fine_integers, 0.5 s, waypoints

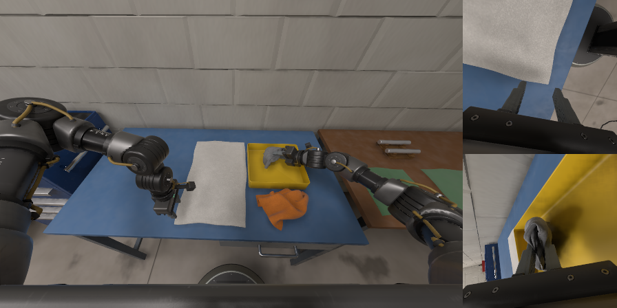R 671 -240 909, 61 58 -54, -8 -64 -77, 16. L 370 212 941, 0 0 -100, -100 2 0, 50. Base. Head 0 48. Camera 129 0 1516, 67 0 -74, 0 -100 0
67082,-23972,90923,-21885,4404,-7029,1621,36981,21249,94068,22015,-22392,11,4974,0,0,0,-14,8370

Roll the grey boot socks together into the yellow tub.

64486,-21169,90323,-20651,7434,-5402,982,36973,21274,94041,22016,-22392,14,4974,0,1,-3,-9,8370
